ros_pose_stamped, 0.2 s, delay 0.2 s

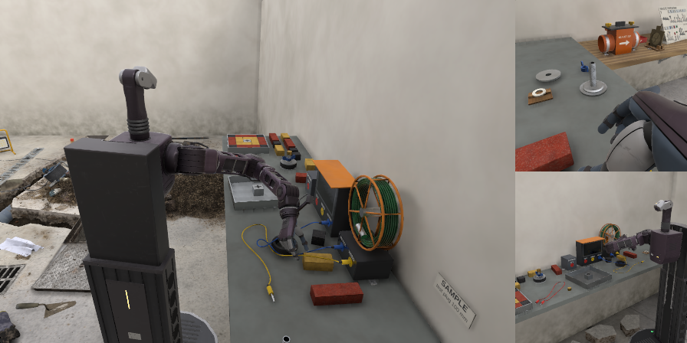R -56 -556 123, -30 -57 -77, -87 50 -3, 28, tips 13 11 105, 12 67 106, 5 37 63, -8 33 55, -18 33 50. Base. Camera -858 -493 776, 90 10 -43, 13 -99 4
pose: {position: {x: -0.0560, y: -0.5557, z: 0.1233}, orientation: {x: 0.467, y: -0.815, z: 0.182, w: 0.290}}
gripper: {position: 0.0278}
thumb: {thumb_x: 0.0125, thumb_y: 0.0114, thumb_z: 0.1047}
index: {index_x: 0.0125, index_y: 0.0669, index_z: 0.1056}
middle: {middle_x: 0.0052, middle_y: 0.0368, middle_z: 0.0625}
ring: {ring_x: -0.0082, ring_y: 0.0335, ring_z: 0.0552}
little: {little_x: -0.0176, little_y: 0.0333, little_z: 0.0496}
base: {forward: 0.0000, left: 0.0000, turn_left: 0.000}

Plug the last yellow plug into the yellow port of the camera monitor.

pose: {position: {x: -0.0750, y: -0.4898, z: 0.1105}, orientation: {x: 0.284, y: -0.896, z: 0.107, w: 0.325}}
gripper: {position: 0.0279}
thumb: {thumb_x: 0.0126, thumb_y: 0.0113, thumb_z: 0.1047}
middle: {middle_x: 0.0051, middle_y: 0.0363, middle_z: 0.0620}
little: {little_x: -0.0173, little_y: 0.0332, little_z: 0.0496}
base: {forward: 0.0000, left: -0.0001, turn_left: 0.000}
